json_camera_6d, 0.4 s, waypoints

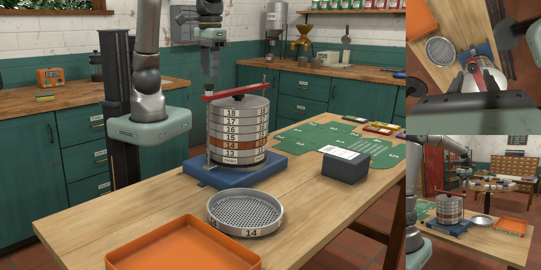R 19 -184 970, 0 94 34, -45 -30 84, 46. Base. Camera 512, 0 -94 -34
{"arm": {"position": [0.019, -0.184, 0.970], "rotation": [-0.893, 0.153, -0.423, -0.450, -0.302, 0.840], "gripper": 0.046}, "base": [0.000, 0.000, 0.000]}

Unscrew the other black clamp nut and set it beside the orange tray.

{"arm": {"position": [0.018, -0.180, 0.969], "rotation": [-0.897, 0.151, -0.414, -0.441, -0.305, 0.844], "gripper": 0.046}, "base": [0.000, 0.000, 0.000]}
